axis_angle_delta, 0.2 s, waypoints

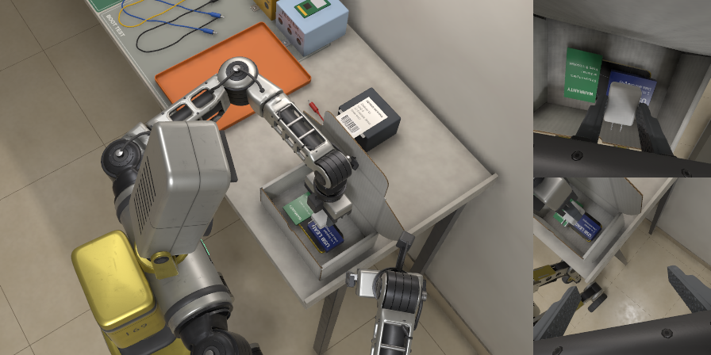R 387 -226 249, 22 36 -91, 84 -54 0, 110. L 406 -1 106, 0 0 -100, 10 -99 0, 37. Base. Camera -2 -502 1450, 22 42 -88, 88 -47 0

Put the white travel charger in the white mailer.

right position: 0.0 0.0 0.0
left position: -0.1 0.1 -3.9; rotation: -0.41 0.88 -0.23 0.1; gripper: 3.4
base: 0.0 0.0 0.0
